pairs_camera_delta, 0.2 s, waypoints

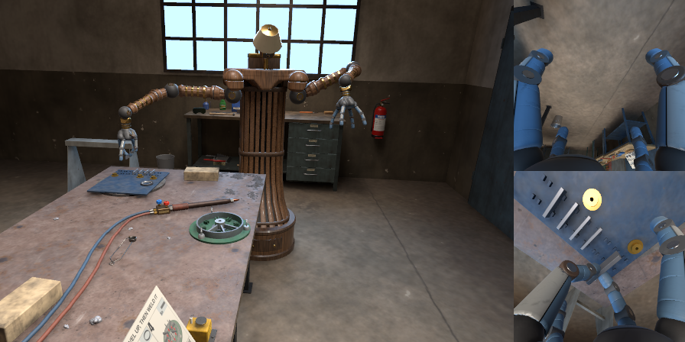R -872 -115 2426, -2 95 31, -100 -5 8, 1, tips 0 -10 177, 116 0 176, 0 11 178, -115 0 177. L 580 -296 2281, 5 100 -1, 54 -2 84, 195, tips 0 110 179, 110 0 179, 0 -110 179, -110 0 179. Base. Camera 1571, 3 -95 -31

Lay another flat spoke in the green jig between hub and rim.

R: position x=-2 y=+1 z=+1 grip=-1 thumb thumb_x=+0 thumb_y=+23 thumb_z=-17 index index_x=+0 index_y=+0 index_z=+0 middle middle_x=+0 middle_y=-35 middle_z=-28 ring ring_x=+0 ring_y=+0 ring_z=+0 | L: position x=-2 y=-1 z=+0 | base forward=+3 left=+11 turn_left=-0.5
